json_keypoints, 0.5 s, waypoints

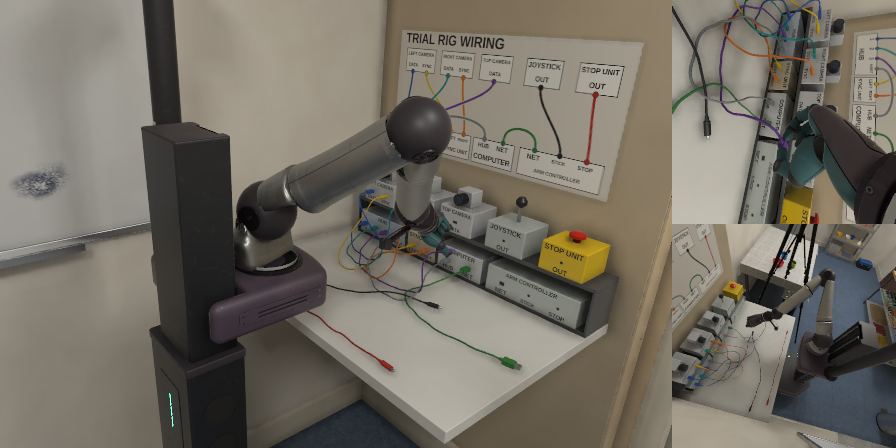R 539 -73 153, 58 -38 -72, 54 84 -1, 5, tips 18 33 107, 18 60 109, 7 45 63, -10 43 55, -22 42 51. Base. Camera -447 -806 683, 60 71 -36, 77 -64 4
{"arm": {"points": [469.3, -27.6, 239.1, 532.7, -83.4, 152.9, 546.2, -62.2, 152.8], "thumb": [17.6, 32.6, 106.8], "index": [18.3, 59.8, 108.5], "middle": [6.7, 45.5, 62.9], "ring": [-10.0, 43.2, 55.5], "little": [-21.9, 42.1, 50.8]}, "base": [0.0, 0.0, 0.000]}

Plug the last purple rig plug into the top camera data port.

{"arm": {"points": [462.7, -13.1, 246.2, 544.1, -33.8, 160.0, 546.8, -14.0, 160.0], "thumb": [20.5, 56.5, 91.6], "index": [23.4, 36.9, 91.5], "middle": [6.7, 45.5, 62.4], "ring": [-10.1, 43.2, 55.2], "little": [-21.4, 42.0, 51.1]}, "base": [0.1, 0.0, 0.000]}
